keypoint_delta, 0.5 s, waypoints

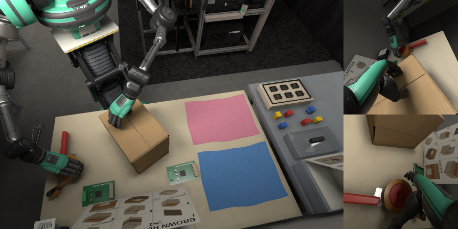R -475 846 244, -25 97 3, 96 25 -14, 96, tips 15 -32 111, 21 126 111, 4 126 112, -12 126 109, -29 120 89. L -206 704 407, -1 100 0, 79 1 62, 46, tips 16 -18 124, 21 -77 125, 4 -80 125, -12 -83 121, -27 -85 110. Base. Camera 1711, 0 86 51, 100 0 0

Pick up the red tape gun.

R500523498500501500500501501t500504503i500495503m500497502r500497502l500499501 L502510500508499508494500497t500506501i500496500m500498501r500500500l500500500 B500500500
